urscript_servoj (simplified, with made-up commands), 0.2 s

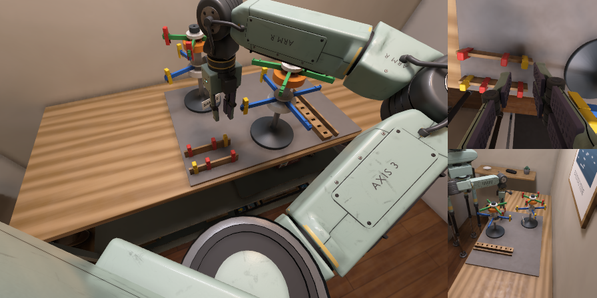R joints 39 112 -76 115 -65 93 31, 608 160 165, 1 0 -100, 74 -68 1, 28. Torso joints 597. Base. Camera 225 24 537, 56 19 -81, 33 -95 0
servoj([0.6891, 1.9500, -1.3245, 1.9993, -1.1326, 1.6229, 0.5419])
rq_move(195)
set_torso([0.597])
set_base([0.000, 0.000, 0.0000])

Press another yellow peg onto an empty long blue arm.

servoj([0.7235, 1.9224, -1.3907, 2.0629, -1.1779, 1.5610, 0.6722])
set_torso([0.596])
set_base([0.000, 0.000, 0.0001])
